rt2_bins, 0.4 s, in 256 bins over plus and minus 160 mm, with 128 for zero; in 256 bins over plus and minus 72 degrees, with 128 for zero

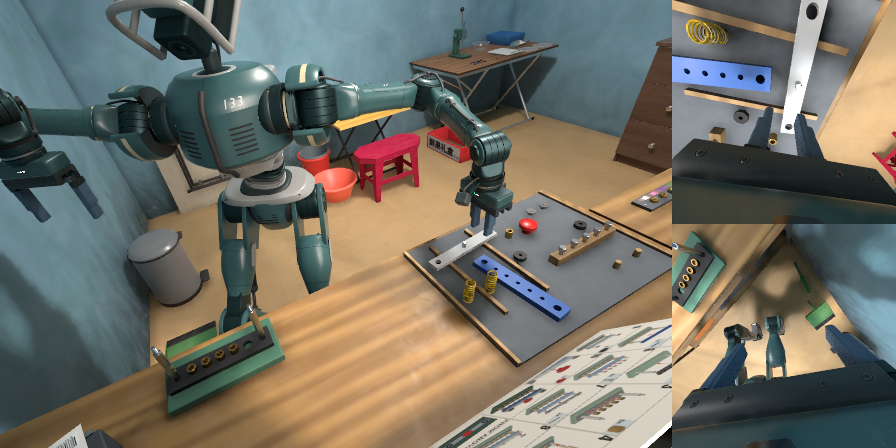R 329 -255 310, 0 0 -100, 0 -100 0, 110. L 171 601 90, -4 7 -100, -87 -49 0, 30. Base. Camera 826 359 623, -79 -13 -60, -7 99 -13

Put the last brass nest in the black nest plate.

0 128 128 128 128 128 128 0 100 181 117 129 129 128 184 128 128 128
